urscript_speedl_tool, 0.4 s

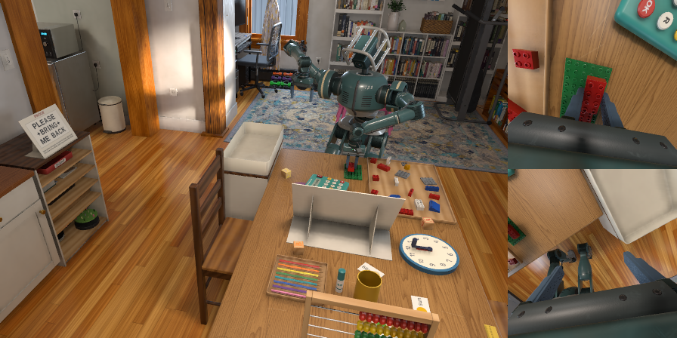R 288 714 2110, 0 100 0, -85 0 53, 110. L 538 971 1758, 1 100 1, -98 1 22, 30. Base. Camera 1768, 1 49 87, 100 -1 0

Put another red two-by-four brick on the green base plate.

speedl(in_tool([0.000, 0.000, 0.000, 0.00, 0.00, 0.00]), a=5) # right
rq_move(0) # right
speedl(in_tool([0.001, 0.000, 0.044, 0.00, 0.00, -0.01]), a=5) # left
rq_move(208) # left
set_base([0.000, 0.000, 0.000])
